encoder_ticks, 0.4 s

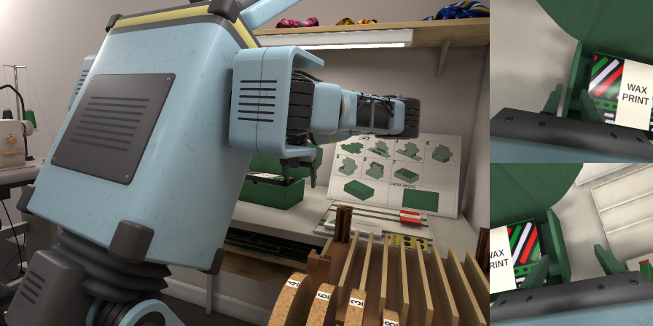R joints 115 30 -96 111 64 -82 82, 517 -92 91, 35 0 -94, 5 -100 2, 84. L joints 97 40 -75 118 55 -95 76, 503 163 88, 35 5 -94, 6 -100 -3, 34. Torso joints 387. Base. Camera -471 -528 335, 82 55 -17, 56 -83 5
3360,2384,959,3312,2779,1117,2977,84,3153,2498,1192,3395,2679,962,2918,34,387,0,0,2048

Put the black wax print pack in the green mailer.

3303,2372,919,3285,2705,1173,2985,85,3089,2494,1160,3368,2606,1028,2915,35,389,0,0,2048
